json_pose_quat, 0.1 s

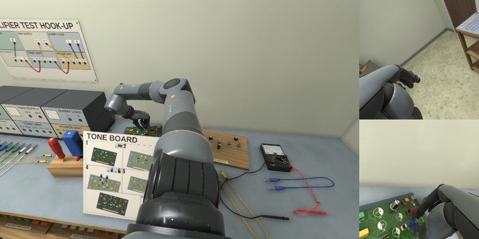R 341 -732 76, -2 -4 -100, -74 -67 4, 0, tips 16 35 123, 24 56 125, 6 45 64, -13 42 57. L 556 242 384, 0 0 -100, -100 0 0, 96, tips 17 13 122, 29 -106 123, 6 -107 125, -18 -107 121. Base. Head -83 35. Camera 61 -87 608, 10 -81 -58, -99 -12 0
{"right": {"position": [0.341, -0.732, 0.076], "rotation": [0.021, 0.915, -0.404, 0.000], "gripper": 0.000, "thumb": [0.016, 0.035, 0.123], "index": [0.024, 0.056, 0.125], "middle": [0.006, 0.045, 0.064], "ring": [-0.013, 0.042, 0.057]}, "left": {"position": [0.556, 0.242, 0.384], "rotation": [0.000, 0.707, -0.707, 0.000], "gripper": 0.096, "thumb": [0.017, 0.013, 0.122], "index": [0.029, -0.106, 0.123], "middle": [0.006, -0.107, 0.125], "ring": [-0.018, -0.107, 0.121]}, "base": [0.000, 0.000, 0.000], "head": [-1.450, 0.619]}

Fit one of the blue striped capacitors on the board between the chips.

{"right": {"position": [0.356, -0.733, 0.059], "rotation": [0.024, 0.923, -0.384, 0.005], "thumb": [0.019, 0.045, 0.120], "index": [0.023, 0.047, 0.121], "middle": [0.006, 0.044, 0.064]}, "head": [-1.447, 0.619]}
